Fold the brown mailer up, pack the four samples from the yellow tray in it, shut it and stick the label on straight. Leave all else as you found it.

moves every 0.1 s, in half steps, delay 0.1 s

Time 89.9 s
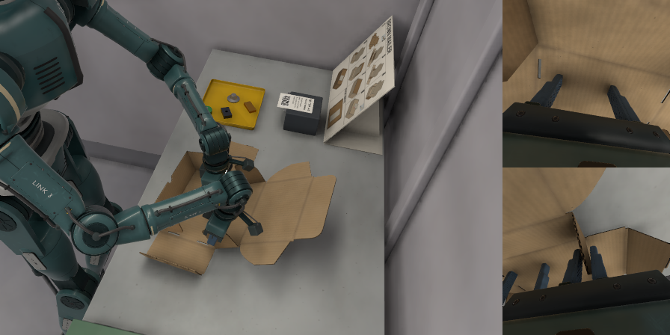C546 R497744418480598504466497406015e440690384 L500753458509600498467501405080e459687523

hold
R502502498500500500497
hold
R502502500500500500497
hold
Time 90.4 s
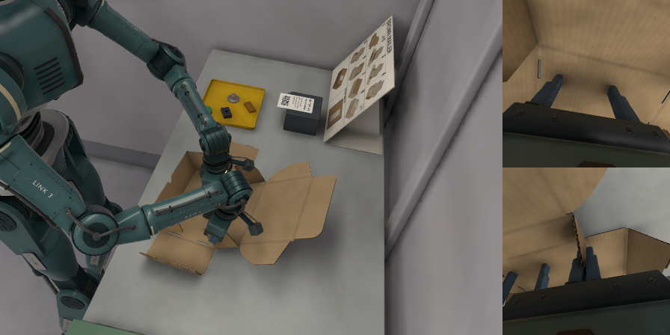C546 R497744418480598504466497406003e440690384 L500753458509600498467501405080e459687523

hold
R514490494498502496504
R524478491496502488500
R516476496491502478500 L498522504
R498480502489504470500
R486486506489506466500
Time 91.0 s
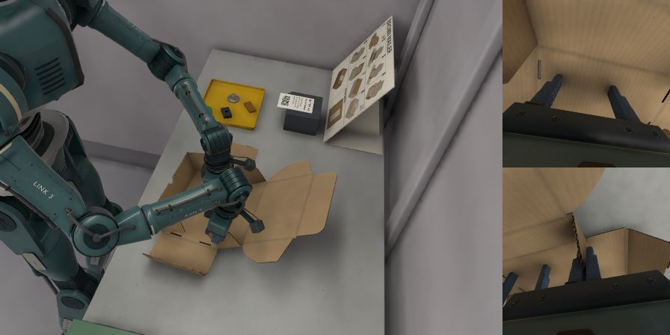C546 R498743417489599499466495406003e437692380 L501752457509600496468499405080e459687524

R482490508491506466500
R480496513491506466500
R478490515491504466500e457516475
R478492517493504468500e461514479
R480498519497504472500e464514485
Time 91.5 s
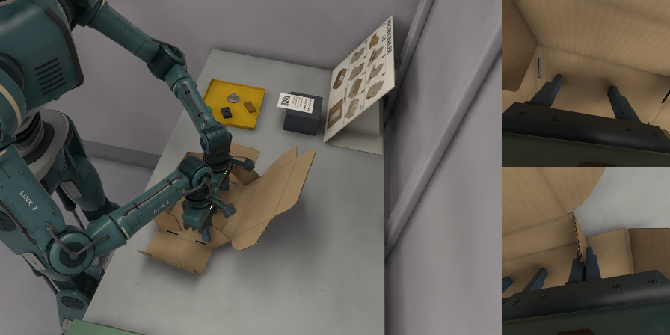C546 R492743418520597486462495408003e426697374 L500752457507600495466498406080e459687524

R484500516499502476500e470512491
R488500516499500480500e476510493
R490498516502500484500e482508496
R492496514502500490500e486506496
R494494514504498494500e492504498
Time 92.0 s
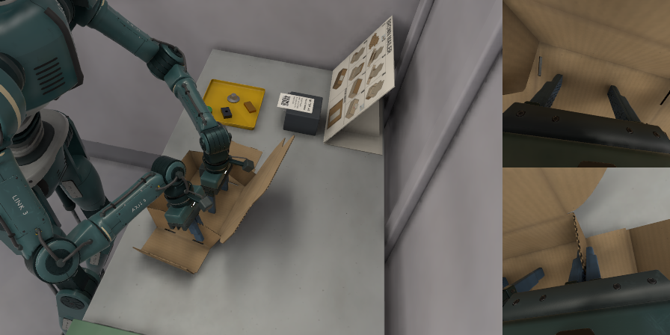C546 R489745420537591481459498409003e420699373 L499753457507600496465499407080e459687524

Re494502498
hold
hold
R498492506502500500500 L504488504502500496500
R498494502500500500500 L502458504502508496504
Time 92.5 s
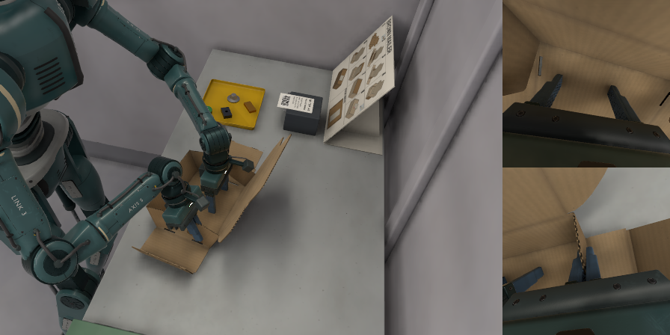C546 R489745420538591482459499409003e420699373 L499752458507600497464500407080e459686524

R496502496 L498452502
R492510498 L492466506502502498500
R490512502 L490476510
R488512504 L488476514
R488514506 L486472514
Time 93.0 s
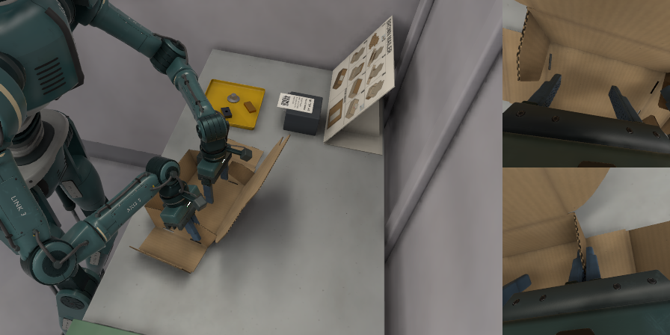C546 R487746420538591481459499409003e418700372 L497742460509600497461501408084e460684529

R490518504 L486470514500496502503
R490520504 L486468516500478502500
R488522504 L486468516498458502504
R492520502 L486468516498442504500e494504512
R494518502 L486468518498430506500e494506508
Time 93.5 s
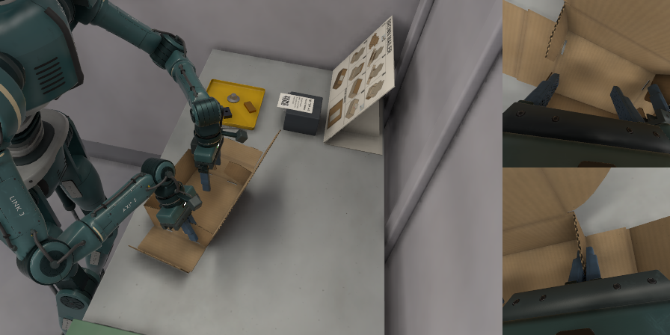C546 R486748421540590481459499409003e417701373 L493733464508600499489500401090e459684533

L489468520498424506500e490510506
L493472524498422506504e488512508
L501478530498424506500
L507488534498426506500
L515498534498430504500
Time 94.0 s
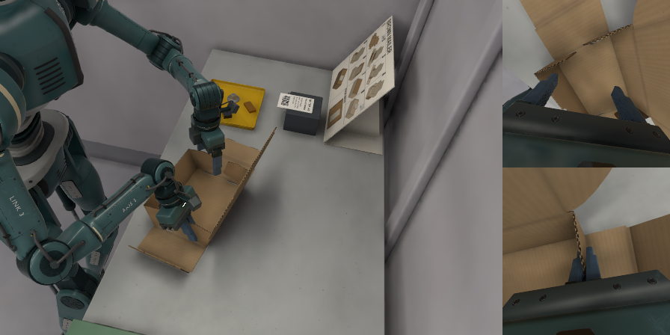C546 R485748421540590481459499409003e417701373 L492726472504600501557499418094e456687536

L521508529498434504504
L521512525498438504500
L521512523498446504500
L519510520498464502500
L514508516500482500500
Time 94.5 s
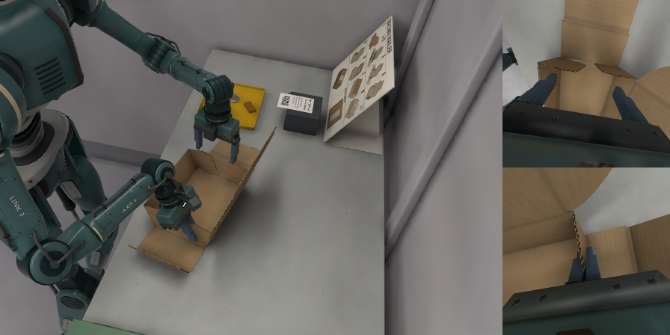C546 R485748421540590481459499409003e417701373 L497728479500600500591500458098e452691537

L508504510500492500500
L504502504500498500505
hold
hold
L502502500500500500497
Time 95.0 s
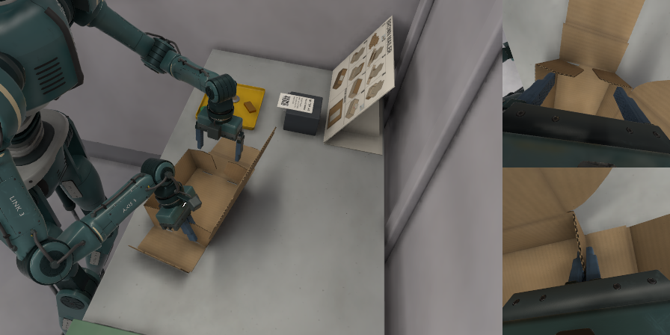C546 R485748421540590481459499409003e417701373 L498729480501600500592499461103e452691537

hold
hold
hold
L502516498500504500500
L504528496500506500500
L504526498
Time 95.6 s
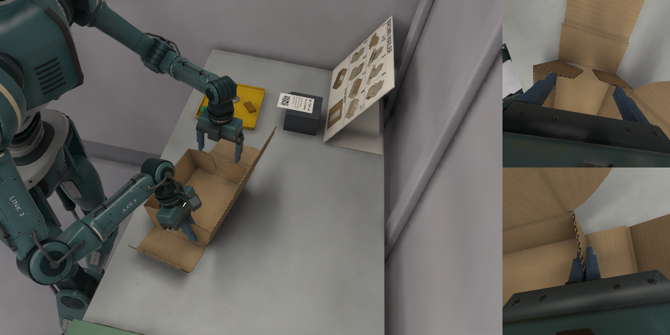C546 R485748421540590481459498409003e417701373 L498732480501600500591499459100e452691537

L502516500500502500493
L502514498
L502518498500500500493
L502522500
L500524502500500500493
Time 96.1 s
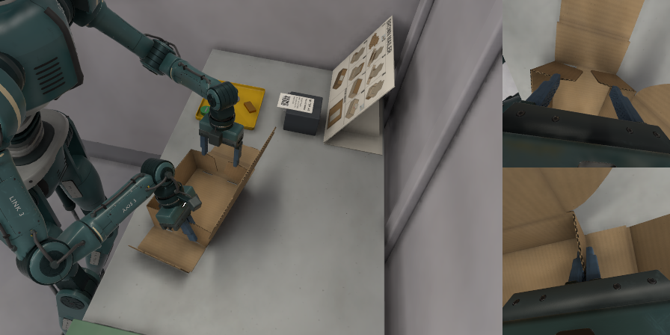C546 R485748421540590481459499409003e417701373 L499734479500600500591500458087e452691536

L498528502
L496530502500500502493
L494538504e494504504
L494542504502500504493
hold
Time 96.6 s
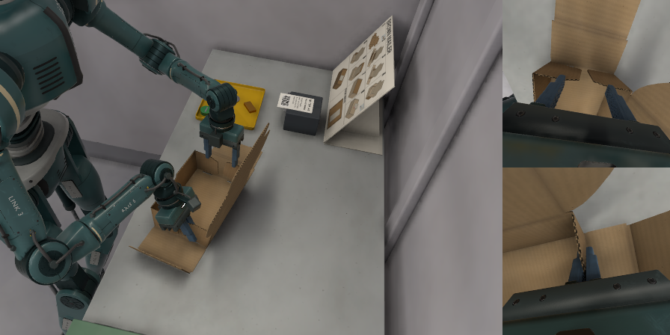C546 R485749422540590481460499409003e416701373 L500735479504600499591496458063e451691537

L492538506502500508497
L492538506
hold
R504506498500502504521
hold
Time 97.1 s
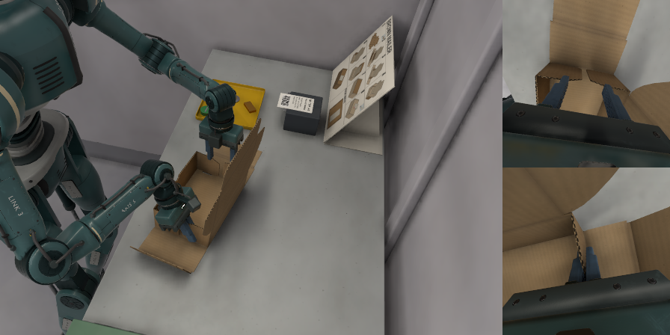C546 R485750421539590481459498409005e417701373 L500736479504600498591495458058e451692537

hold
hold
hold
hold
R502496500 L496536504504500506504
R496472504 L494536504502500506504
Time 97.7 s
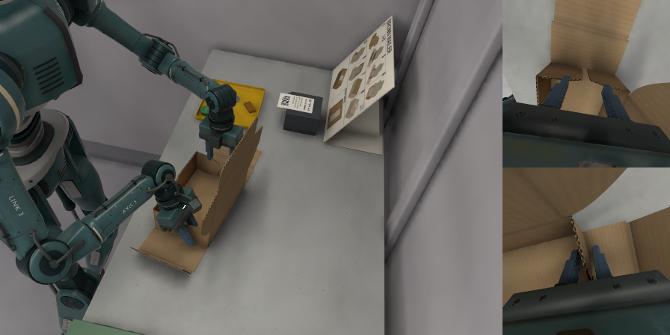C546 R485750421538590481459498409024e417701373 L500736479503600499591497458058e451691537

R488446508 L494538504502500506503
R484426510e514490492 L492538506502500506503
R480418507504498502492 L492538506502500506503
R474422487520496503500 L492538506502500506503
R465436459536494507489 L492538506502500506503
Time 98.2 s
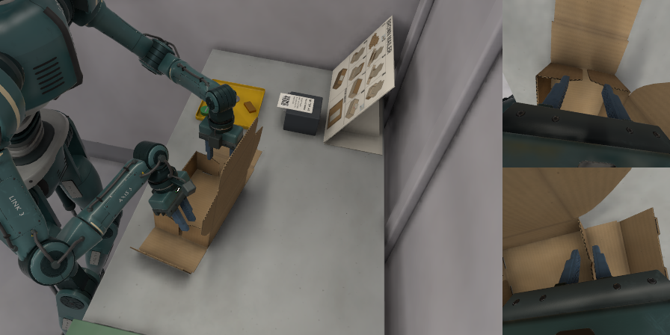C546 R480732423538591485460501408016e417698368 L500736479503600499591497458058e451692537

R458466427544490509500 L492538506502500506503
R456492407546490509493 L492538506502500506503
R453504399548490509500 L492538506502500506503
R458510403548490509500 L492538506502500506503
R470536429544492507500 L492538506502500506503
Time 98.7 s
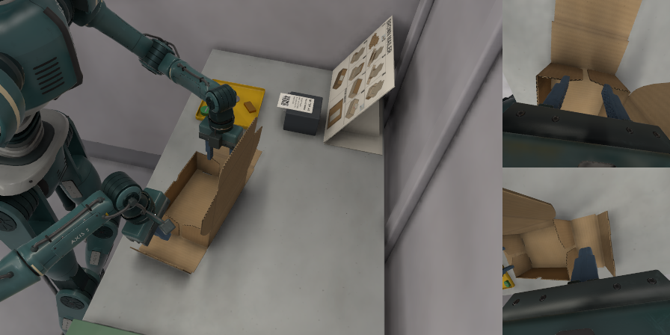C546 R467726400530591527466537413000e388677339 L500736479503600499591497458057e451692537

R483562456540494507500 L492538506502500506503
R491574478530496505500 L492538506502500506503
R498568492518496502500 L492538506502500506503
R500542500508498502500 L492538506502500506503
L492538506502500506503
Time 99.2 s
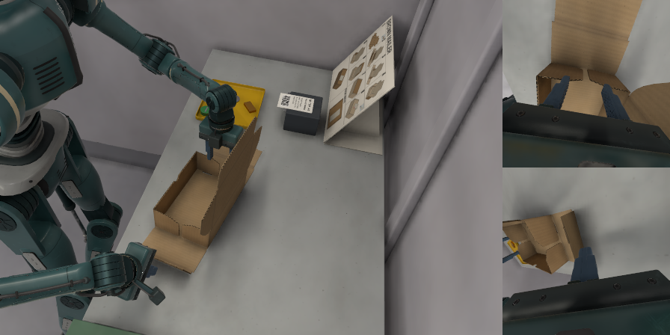C546 R462742392524581553468559426000e381676339 L500736479503600499591497458057e451692537

L492538506502500506503
L492538506502500506503
L492538506502500506503
L492538506502500506503
L492538506502500504503
L492536506502500504503
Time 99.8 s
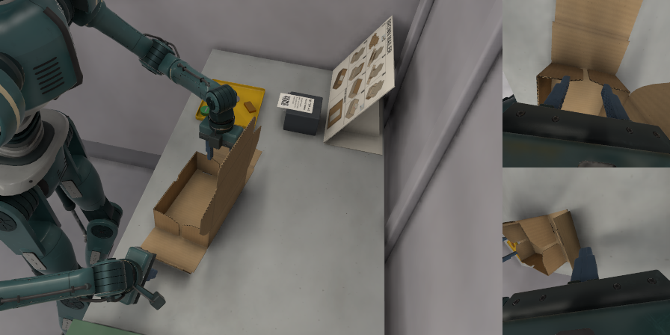C546 R462742392524581553468559426000e381677339 L500736479503600499591497458056e451692537

L492536506502500506503
R504506504502500500500 L492536506502500506503
R509524522504500498500 L492536504502500506504
R513540540506500498500 L492536504502500506503
R515536540 L492538506500500504503
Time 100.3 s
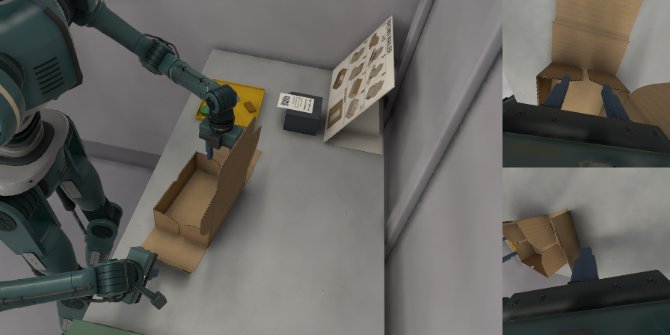C546 R464747396525579556468561427000e382681342 L500736479502600500591498458056e451692536

R515524532 L492538506500500504503
R513510524500500500500 L492536506502500506504
R510502518 L492536506502500506503
R510484516498502498500 L492538506502500506503
R510468516494504496500 L492538504502500506503
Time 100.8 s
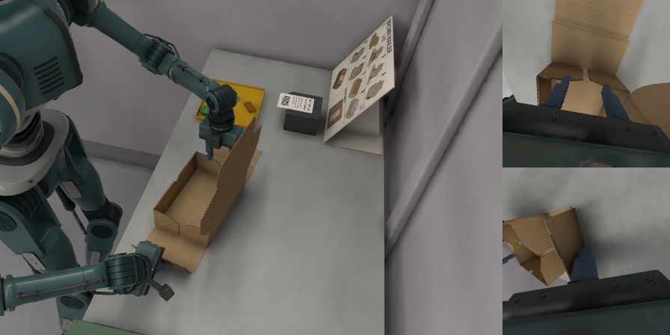C546 R466748402526579556469561427000e385686345 L500736479503600499591497458056e451692537

R510462518490506496500 L492536504502500506504
R510464518490508494500 L492536504502500504503
R508478512494506496500 L492538504502500504503
L492536504500500506503
L490536502500500506504
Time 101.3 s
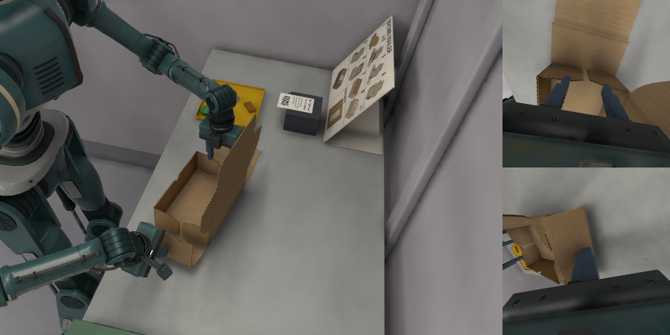C546 R468741405531582549467557425000e385685345 L500736479503600499591497458056e451692537

L492536502502500506503
L492536504502500506503
L492536504500500506503
L492536504500500506503
L492536502500500504503
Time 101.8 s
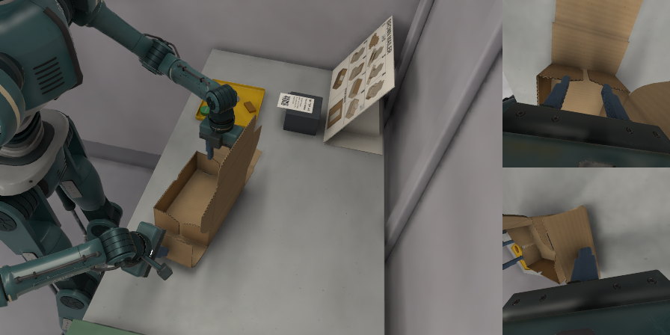C546 R468741405531582549467557425000e385685345 L500736479502600499591498458056e451692537

L492536502502500504503
L492536504502500506503
L492536504500500506503
L492536504500500506503
R502502500502498500515 L492536504502500506503
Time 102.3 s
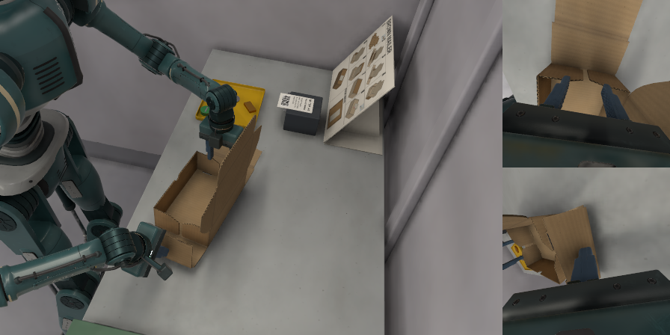C546 R468741405531582549467557425000e385685345 L500736479503600499591497458056e451692537

R500508498514496498500 L492536504502500506503
R496514496526494495531 L492536502502500504503
R498514494532494495500 L492536502502500504503
R500514494530494495530 L492536504500500506503
R504516496526496493500 L492536504500500506503
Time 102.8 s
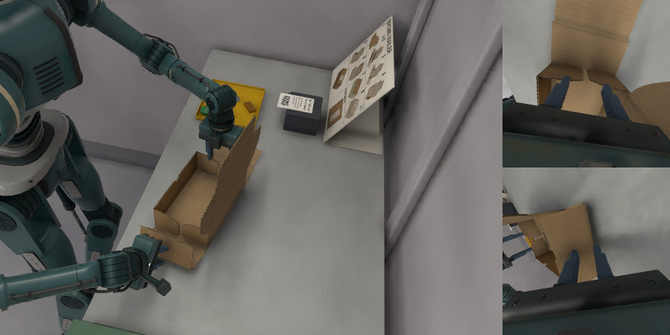C546 R467744404531568567473574438035e382685345 L500736479503600499591497458056e451692536

R504520500520498493521 L492536506502500506504
R508514514510498498500 L492536506502500506504
R513506528 L492538506502500504503
R513502524500500500500 L492538506502500504503
L492536506502500506503
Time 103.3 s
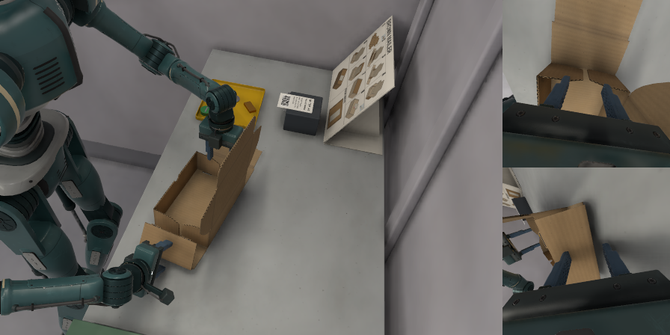C546 R468746408532560573476580445056e382690349 L500736479503600499591497458056e451692537

L492536504502500506503
L492536504502500506503
L492536504500500506503
L492536506500500504503
L492536506502500504503
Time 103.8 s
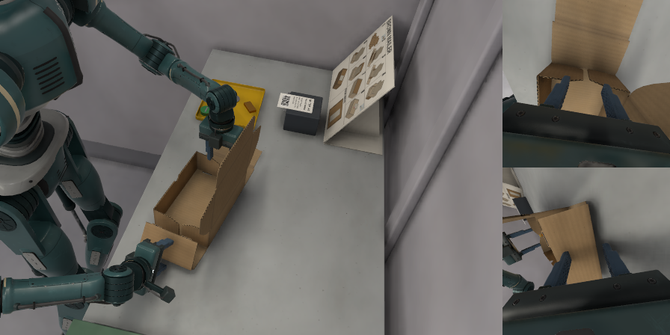C546 R468746408532560573477580445056e382690349 L500736479503600499591497458056e451692537

L492536506502500506503
L492536506502500506503
L492536506502500506503
R506504508 L492536506502500504503
R510506514 L492536506502500504504
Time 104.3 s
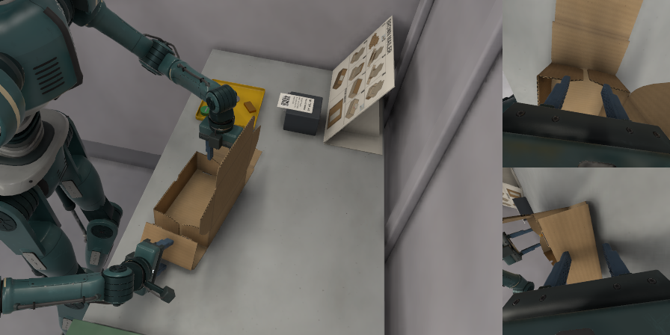C546 R469746408532560573477580445056e382690349 L500736479503600499591497458056e451692536

R513502520 L492536506502500506504
R513496522498502500503 L492536506502500506503
R513484522494508498503 L492536506502500506503
R513472522488514494500 L492536506502500504503
R515464526480518491497 L492536504500500504503
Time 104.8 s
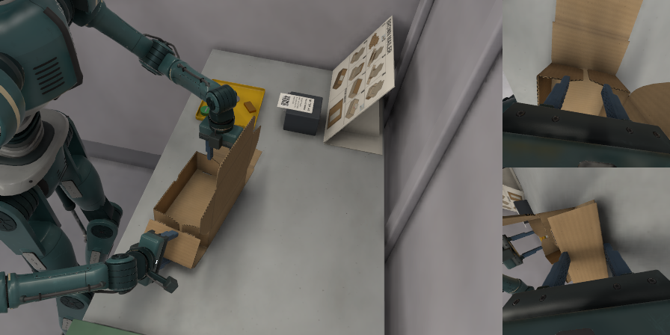C546 R471743413537563568475577442060e383690349 L500736479503600500591497458056e451692536

R515462530478520491500 L492536504500500506503
R513474522486516492500 L492536506502500506503
L492536504502500504503
L492536504502500504503
R504502502 L492536504500500506503
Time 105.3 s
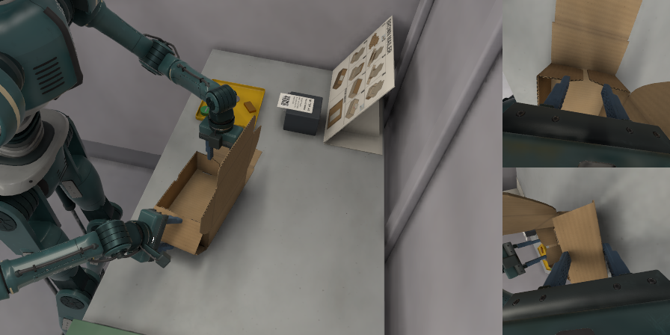C546 R473738417548568556473572436057e382691350 L500736479503600500591497458056e451692536

L492536504500500506503
L492536504502500506503
L492536504502500506503
L492536504502500504503
L492536504500500504503
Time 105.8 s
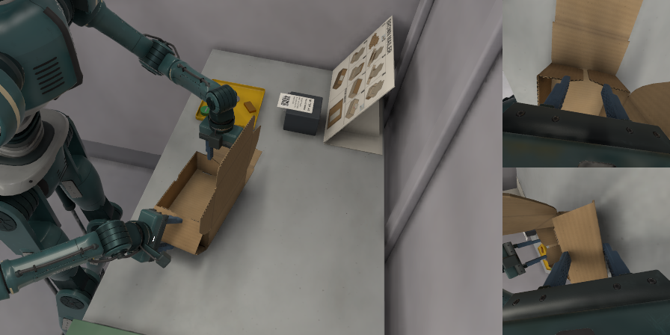C546 R473738417547568556473572436057e382691350 L500736479503600500591497458056e451692536

L492536504500500506503
L492536504502500506504
L492536504502500506504
L492536504502500504503
L492536504500500504503
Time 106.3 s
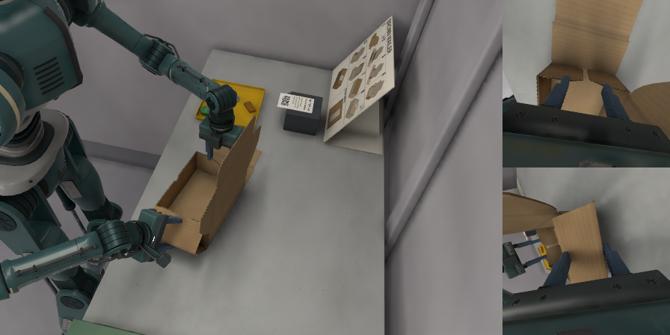C546 R473738417547568556473572437057e382691350 L500736479503600500591497458056e451692536

L492536506500500506503
L492536506502500506503
L492536506502500506503
L492536504502500506503
L492536504502500504503
L492536504502500504503
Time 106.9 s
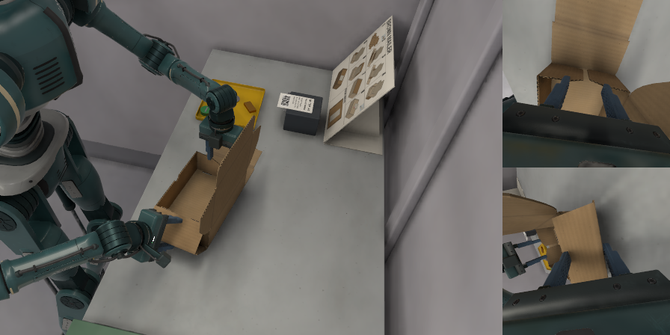C546 R473737417547568556473572437057e382691350 L500736479502600500591498458056e451692536

L492536506500500506503
L492536506500500506503
L492536506502500506503
L492536504502500504503
L492536504502500504504
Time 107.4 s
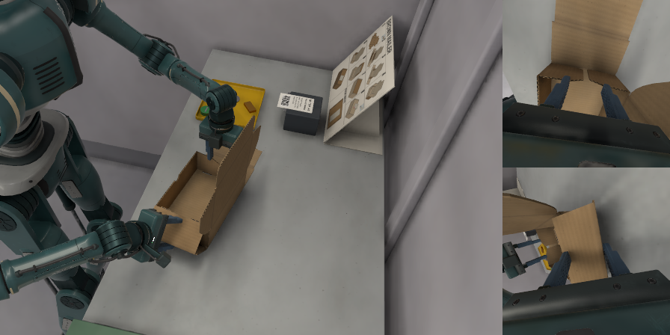C546 R473737417547567557473572437057e382691350 L500736479502600499591498458056e451692536

R506500504496500500500 L492536506502500506504
R510494518484508496500 L492536506502500506503
R517486532472518491505 L492536506500500506503
R521488539468522489500 L492536506500500504503
R523494539466522489500 L492536506502500504503
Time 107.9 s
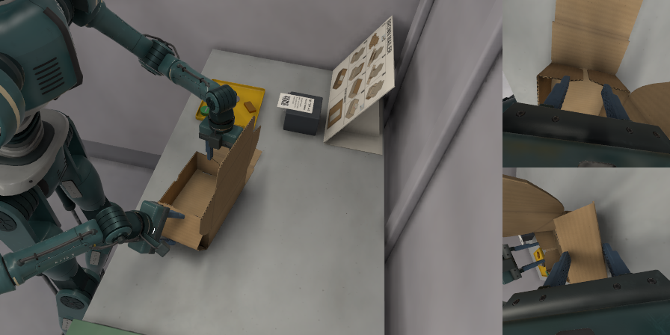C546 R475735421555572542471564429062e382699360 L500736479502600499591497458056e451692536

R521500531470520487500 L492536506502500506503
R515506522478514489496 L492536506502500506503
R510512518482508496500 L492536506502500504503
R510514516482504504494 L492536506502500504503
R508516512480500509500 L492536506502500506503
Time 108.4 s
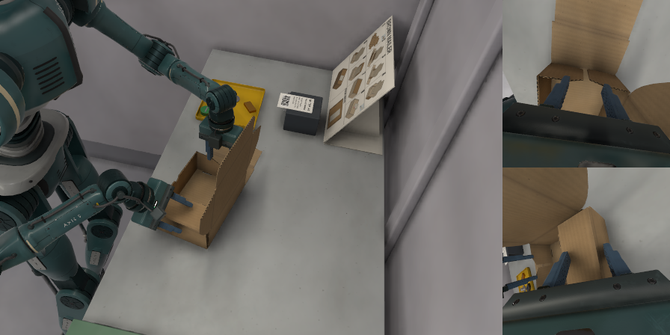C546 R479736428565574516465548420056e384708377 L500736479503600499591497458056e451692536

R504520506478500511495 L492536506502500506503
R502524502476500513500 L492536506502500504503
R502526500474500513493 L492536506502500504503
R502530498472500513500 L492536506502500506503
R500532498474500513490 L492536506502500506503
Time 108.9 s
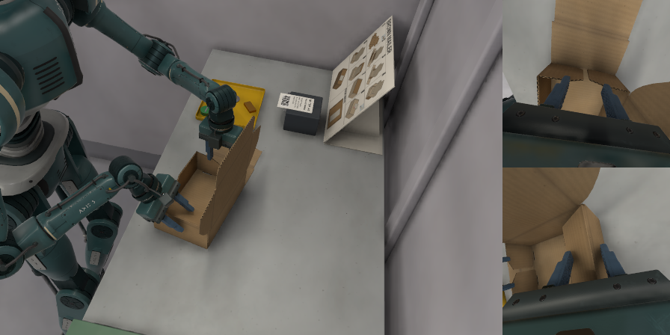C546 R479740429558582498462525411045e392711384 L500736479503600500591497458056e451692536

R500528492478500513490e524502509 L492536506500500506503
R498526492484498508490 L492536506500500504503
R498526488484500508483 L492536506502500504504
R496526486484500510490 L492536506502500506504
R496524488488500508490 L492536506502500506504
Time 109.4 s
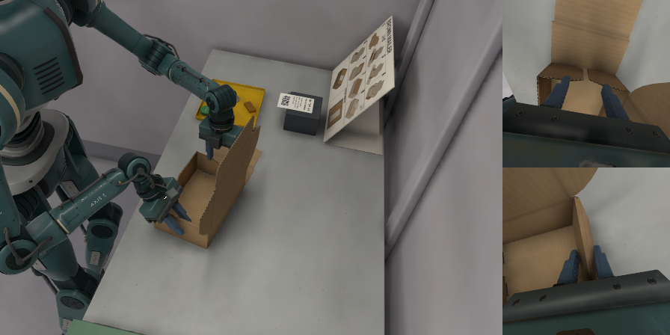C546 R478746426551584482460504408021e396711386 L500736479503600499591497458056e451692536

R496520486 L492536506502500504504
R498524488 L492536506502500504504
R500532492 L492536506502500506504
R500528492 L492536506502500506503
R500524492498500502487 L492536506502500504503
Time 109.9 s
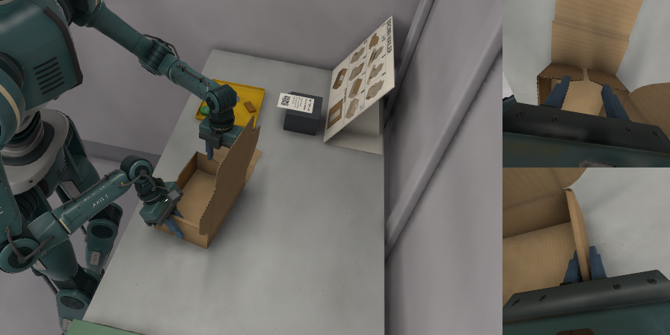C546 R478749425549585480460501408013e396711386 L500736479502600499591497458056e451692536

L492536506502500504503
R502520494 L492536506502500506503
L492536506502500506503
L492536506502500504503
L492536506502500504503
L492536506502500506503
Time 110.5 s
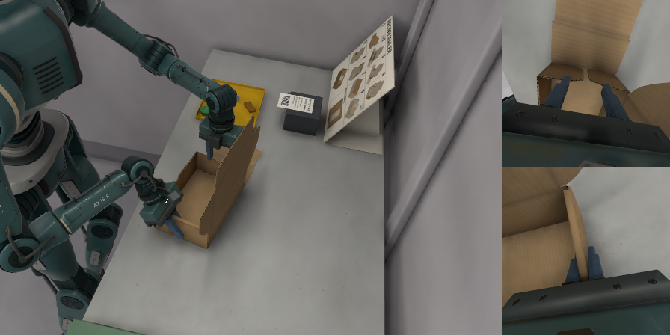C546 R477749425548585479460500408009e396711386 L500736479503600499591497458056e451692536

L492536506502500506503
L492536506502500504503
L492536506502500504503
L492536506502500504503
L492536506502500506503
L492536506502500506503
L492536506502500504503
L492536506502500504503
R502520494500500498507 L492536506502500504503
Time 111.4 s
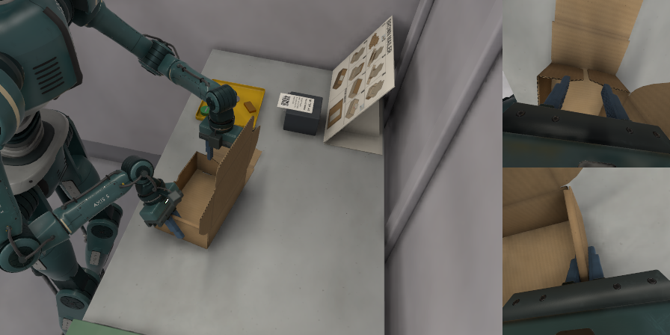C546 R477749425548585479460500408009e396711386 L500736479503600499591497458056e451692536

R502524498 L492536506502500506503
R502530500 L492536506502500506503
R502536500 L494536504502500504503
R502542500 L494536504502500504503
R502544500 L494536504500500504503
